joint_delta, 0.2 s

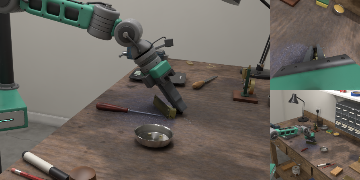R joints -47 20 40 48 -5 34 -35, 543 551 23, 37 50 -78, 93 -16 34, 16. Torso joints 423. Camera 1207 6 338, -82 48 -31, 49 87 6

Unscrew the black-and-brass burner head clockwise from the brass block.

R489486511512527481473515
